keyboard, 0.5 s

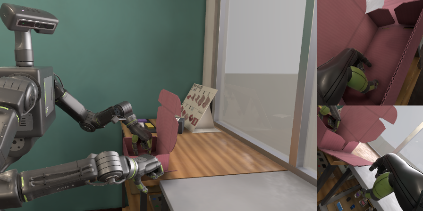R -17 386 799, 32 86 40, 52 -51 68, 34, tips 15 13 124, 15 80 126, 6 44 74, -10 40 66, -21 39 60. L -66 426 1149, 1 100 1, -92 1 39, 23, tips 15 -21 124, 15 -75 126, 6 -43 74, -10 -40 66, -21 -39 59. Base. Camera 444, 0 17 98, 100 -2 0

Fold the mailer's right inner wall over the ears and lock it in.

R> a13 f3 w64 i8 q12 l5 x1 L> z2 index 0 1 0
